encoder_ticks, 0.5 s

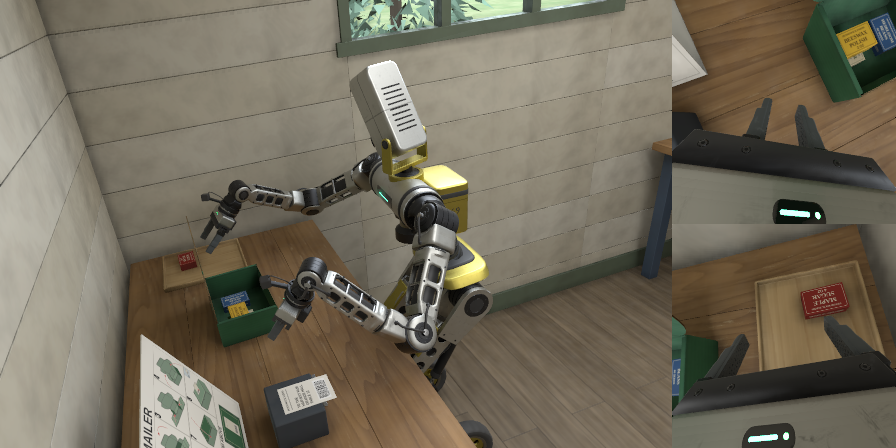R joints 54 32 -28 82 39 -77 13, 655 -275 108, 68 8 -73, 12 -99 -1, 106. L joints 36 40 -9 108 58 -98 -5, 510 274 104, 48 -29 -83, -52 -85 0, 34. Torso joints 296. Base. Camera 556 1304 892, -19 -87 -45, -96 27 -10
2661,2413,1728,2978,2489,1172,2199,106,2455,2506,1948,3274,2711,937,1986,34,296,0,0,2048

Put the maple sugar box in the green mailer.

2752,2379,1745,2647,2547,1345,1975,110,2455,2506,1948,3274,2711,937,1986,34,296,0,0,2048
